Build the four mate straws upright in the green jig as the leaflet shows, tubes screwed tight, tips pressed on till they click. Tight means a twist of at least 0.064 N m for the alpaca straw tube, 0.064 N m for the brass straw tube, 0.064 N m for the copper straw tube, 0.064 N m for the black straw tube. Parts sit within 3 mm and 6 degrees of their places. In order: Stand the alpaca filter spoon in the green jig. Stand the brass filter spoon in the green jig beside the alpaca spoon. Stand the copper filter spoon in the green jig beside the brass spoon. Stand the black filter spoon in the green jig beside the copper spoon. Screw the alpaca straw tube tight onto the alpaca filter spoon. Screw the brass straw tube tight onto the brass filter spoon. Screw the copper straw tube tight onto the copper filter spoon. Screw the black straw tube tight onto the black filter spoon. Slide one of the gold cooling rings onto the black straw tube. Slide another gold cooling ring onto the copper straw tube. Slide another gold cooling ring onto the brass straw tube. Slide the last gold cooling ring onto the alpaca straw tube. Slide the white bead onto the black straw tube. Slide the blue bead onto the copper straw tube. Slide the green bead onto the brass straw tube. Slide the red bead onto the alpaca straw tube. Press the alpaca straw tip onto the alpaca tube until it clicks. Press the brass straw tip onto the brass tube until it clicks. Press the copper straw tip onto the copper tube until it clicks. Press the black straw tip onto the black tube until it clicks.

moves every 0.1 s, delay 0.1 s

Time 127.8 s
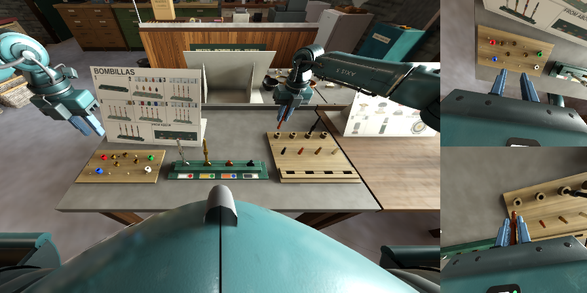C549 R560593362500600500600500499015e602533300 L406578330500600500600500500030e371529265 E500550

R460489471e496491502
R458494469e493493504
R457497468e490495506
R457500468e485497509
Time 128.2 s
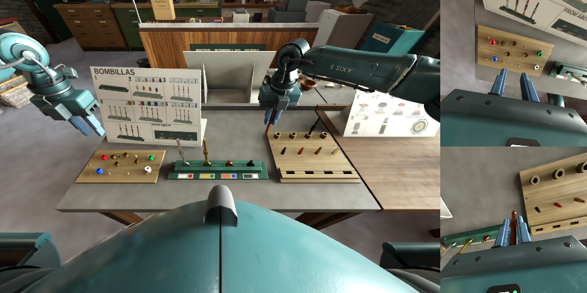C549 R543588350500600500600500499015e601529301 L406578330500600500600500500030e371529265 E500550

R458502470
R458504470
R458505469
R459506470
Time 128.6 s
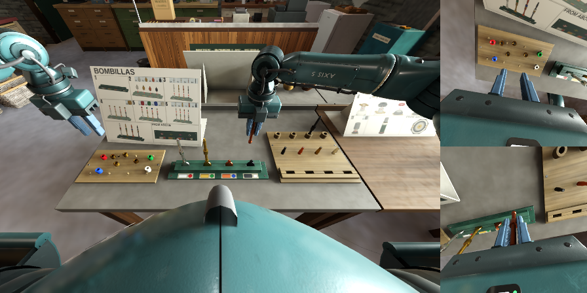C549 R525589337500600500600500499015e594529305 L406578330500600500600500500030e371529265 E500550

R462506472
R469505478
R478504484
R489503492
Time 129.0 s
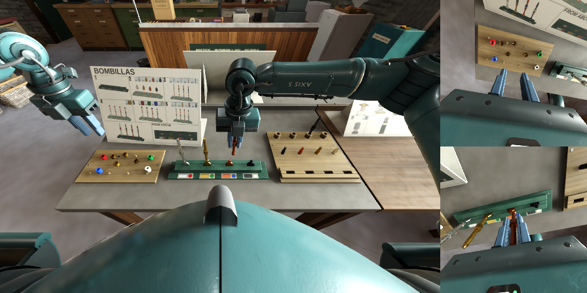C549 R511591327500600500600500499015e585529309 L406578330500600500600500500030e371529265 E500550

R496501497
hold
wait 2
R500502500
R500505500500499500500
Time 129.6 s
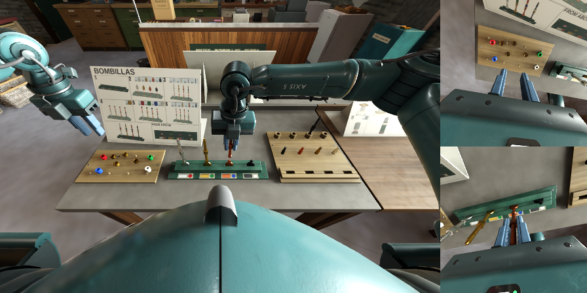C549 R509591326500600500600500499015e582530310 L406578330500600500600500500030e371529265 E500550

R499508499
R499509500
R500509500
R501509500
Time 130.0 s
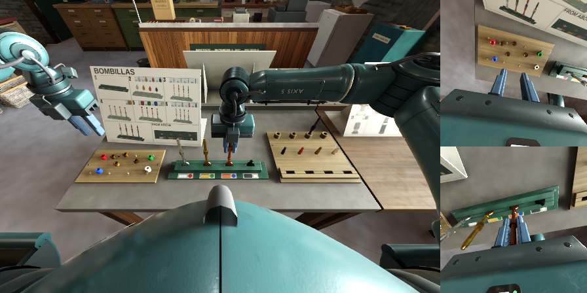C549 R509595325500600499600500500015e582531310 L406578330500600500600500500030e371529265 E500550

R500508500
R500506500
R500503500
hold
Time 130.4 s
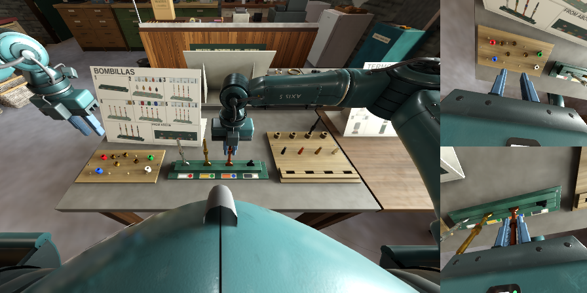C549 R509597325500600499600500500015e582533310 L406578330500600500600500500030e371529265 E500550

hold
R500501500500517499500e499496500
R500501500500535500500
R500501500499547500500
R500501500499553500500
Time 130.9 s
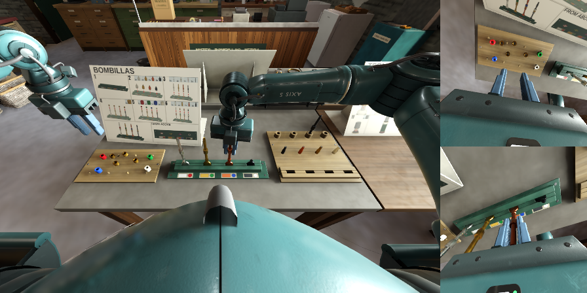C549 R509596325500600500597500477015e582531311 L406577330500600500600500500030e371529265 E500550

R500501500500556500500
R500501499500556500500
R500501500500556500500
R500501500499556500500
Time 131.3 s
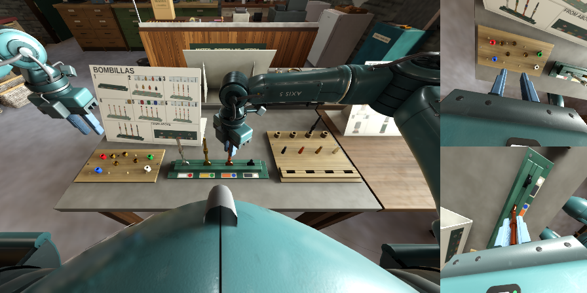C549 R509596326500600500554499416015e582531311 L406577330500600500600500500030e371529265 E500550

R500501500500556500500e501498500
R500501499500556501500
R500501499500556501500
R500501499500556500500e499497500
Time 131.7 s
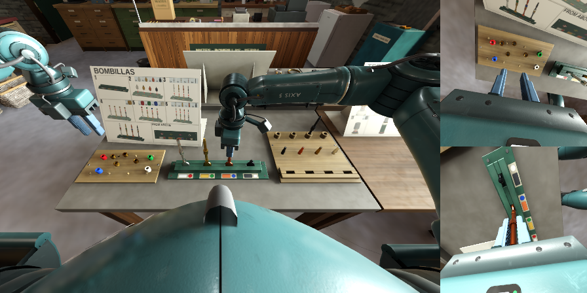C549 R509598326500600500477500403015e582531311 L406578330500600500600500500030e371529265 E500550

R499501500499556500500
R500501500499556500500
R500501500500557501500
R500501499500556500500
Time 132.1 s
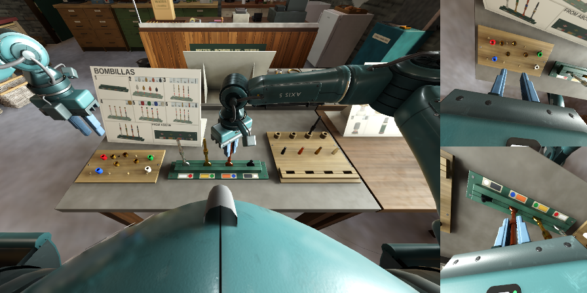C549 R509597326500600499414500449015e582531311 L406578330500600500600500500030e371529265 E500550

R500501499500556500500e499497500
R499501500500556500500
R500501500499556500500
R500501500499556501500
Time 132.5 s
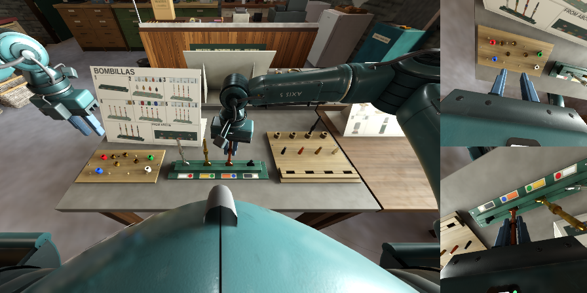C549 R509597326500600500403500526015e581529311 L406578330500600500600500500030e371529265 E500550

R500501500500556501500
R500501499500556500500e499496500
R499501500500550500500
R500501500500543500500
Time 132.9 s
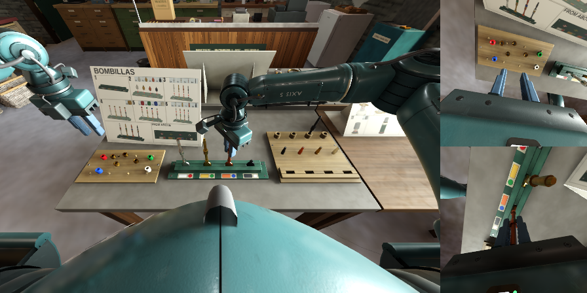C549 R509597326500600500451500587015e581529310 L406578330500600500600500500030e371529265 E500550

R500501500500526500500
hold
hold
hold
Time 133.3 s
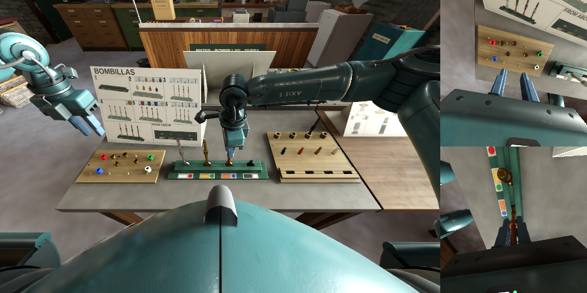C549 R509598325500600500490500599015e581528311 L406578330500600500600500500030e371529265 E500550

R500501500499483500513
R500501500499466500500
R500501500500453500500
R500500500500448500500
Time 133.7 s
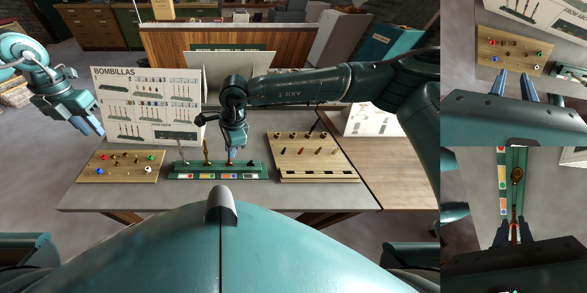C549 R509598325500600499468501595025e581529311 L406578330500600500600500500030e371529265 E500550

R500500500500445500500
R500500500500444500500
R500500500500444500500e499498500
R500500500500444500500
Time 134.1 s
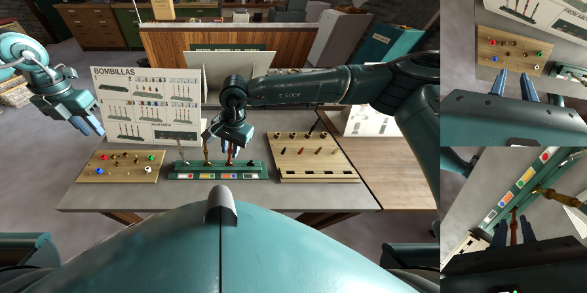C549 R509598325500600499416501554028e581530311 L406578330500600500600500500030e371529265 E500550

R500499501500444500500
R500500500500444500500
R500500500500444500500
R500500500500444500500
